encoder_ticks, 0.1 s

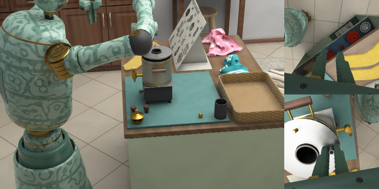R joints 124 37 -90 104 150 -120 39, 489 -148 262, 0 2 -100, -94 35 1, 11. L joints 119 73 -80 123 162 -139 35, 402 330 257, -1 0 -100, 95 32 -1, 19. Torso joints 214. Base. Camera -177 -1683 1024, 33 79 -51, 91 -41 -4
3458,2468,1026,3229,3751,687,2495,11,3404,2878,1142,3450,3886,469,2448,19,214,0,0,2048

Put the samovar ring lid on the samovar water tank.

3450,2471,1027,3235,3740,692,2495,0,3404,2878,1142,3450,3885,469,2448,19,214,0,0,2048
